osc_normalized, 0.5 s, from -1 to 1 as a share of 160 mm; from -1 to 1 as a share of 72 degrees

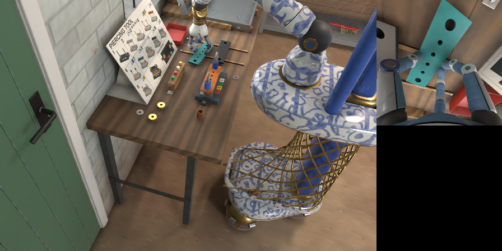R 528 -259 789, -3 2 -100, 98 -17 -3, 32, tips 0 -46 146, 9 9 145, -8 9 144. Base. Camera 231 1048 1745, 15 -64 -75, -96 -29 5

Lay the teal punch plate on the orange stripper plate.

[-0.002, 0.001, 0.043, 0.000, 0.000, 0.000, 0.76, 0.000, 0.000, 0.000, 0.000, 0.000, 0.000, 0.000, 0.000, 0.000, 0.000, 0.000, 0.000]
